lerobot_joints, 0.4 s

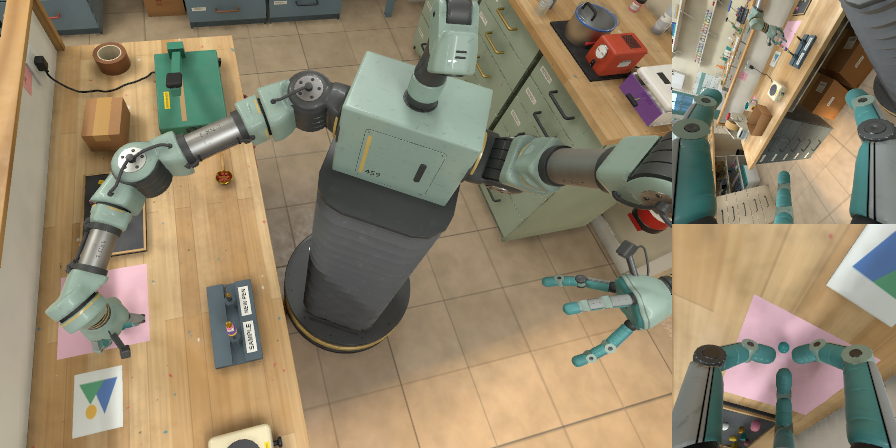R joints 75 50 -85 59 -131 102 -142, 551 -486 31, -7 -8 -99, 49 -87 4, 21, tips 0 -19 133, 16 9 133, -16 9 132. L joints 148 12 111 117 7 132 28, 330 352 382, 38 -79 -49, -89 -18 -41, 142, tips 0 82 147, 71 -41 147, -71 -41 147. Torso joints 437. Base. Camera 655 -37 1037, -47 -5 -88, -30 95 11
{"right_j1.pos": 75.4, "right_j2.pos": 50.3, "right_j3.pos": -84.9, "right_j4.pos": 59.2, "right_j5.pos": -130.7, "right_j6.pos": 102.0, "right_j7.pos": -141.8, "right_grip.pos": 15, "right_thumb_x.pos": 0.0, "right_thumb_y.pos": -18.7, "right_thumb_z.pos": 132.7, "right_index_x.pos": 15.9, "right_index_y.pos": 9.0, "right_index_z.pos": 132.8, "right_middle_x.pos": -16.2, "right_middle_y.pos": 9.4, "right_middle_z.pos": 132.4, "left_j1.pos": 147.9, "left_j2.pos": 12.0, "left_j3.pos": 110.6, "left_j4.pos": 117.4, "left_j5.pos": 7.4, "left_j6.pos": 132.3, "left_j7.pos": 28.4, "left_grip.pos": 100, "left_thumb_x.pos": 0.0, "left_thumb_y.pos": 82.0, "left_thumb_z.pos": 146.6, "left_index_x.pos": 71.1, "left_index_y.pos": -41.0, "left_index_z.pos": 146.5, "left_middle_x.pos": -71.1, "left_middle_y.pos": -41.0, "left_middle_z.pos": 146.5, "t1.pos": 436.6, "forward.pos": 0.0, "left.pos": 0.0, "turn_left.pos": 0.0}

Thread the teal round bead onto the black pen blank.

{"right_j1.pos": 74.3, "right_j2.pos": 52.7, "right_j3.pos": -83.2, "right_j4.pos": 60.8, "right_j5.pos": -127.3, "right_j6.pos": 98.5, "right_j7.pos": -149.5, "right_grip.pos": 15, "right_thumb_x.pos": 0.0, "right_thumb_y.pos": -18.5, "right_thumb_z.pos": 133.6, "right_index_x.pos": 15.8, "right_index_y.pos": 8.8, "right_index_z.pos": 132.8, "right_middle_x.pos": -15.9, "right_middle_y.pos": 8.8, "right_middle_z.pos": 132.8, "left_j1.pos": 147.9, "left_j2.pos": 12.0, "left_j3.pos": 110.6, "left_j4.pos": 117.4, "left_j5.pos": 7.4, "left_j6.pos": 132.3, "left_j7.pos": 28.5, "left_grip.pos": 100, "left_thumb_x.pos": 0.0, "left_thumb_y.pos": 82.0, "left_thumb_z.pos": 146.6, "left_index_x.pos": 71.1, "left_index_y.pos": -41.1, "left_index_z.pos": 146.5, "left_middle_x.pos": -71.1, "left_middle_y.pos": -41.0, "left_middle_z.pos": 146.5, "t1.pos": 436.6, "forward.pos": 0.1, "left.pos": 0.1, "turn_left.pos": 0.0}
